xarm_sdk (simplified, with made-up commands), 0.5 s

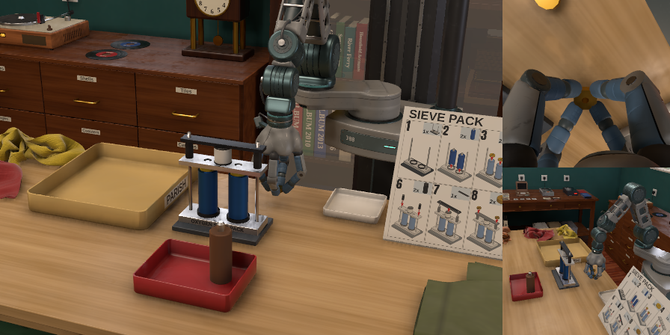R 447 -82 48, 0 0 -100, -25 97 0, 21, tips 0 -21 154, 20 0 155, 0 19 154, -20 0 155. Base. Camera 1859 668 777, -79 -46 -39, -51 86 1
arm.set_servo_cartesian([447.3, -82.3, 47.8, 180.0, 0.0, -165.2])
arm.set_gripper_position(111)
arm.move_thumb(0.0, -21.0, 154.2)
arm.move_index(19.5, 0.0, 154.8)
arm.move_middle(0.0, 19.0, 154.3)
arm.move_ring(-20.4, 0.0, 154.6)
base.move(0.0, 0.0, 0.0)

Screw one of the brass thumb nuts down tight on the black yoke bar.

arm.set_servo_cartesian([464.4, -79.0, 183.8, 180.0, -0.2, -147.4])
arm.set_gripper_position(33)
arm.move_thumb(0.0, 3.5, 139.6)
arm.move_index(-18.0, 0.0, 127.7)
arm.move_middle(0.0, -16.7, 129.0)
arm.move_ring(17.8, 0.0, 127.2)
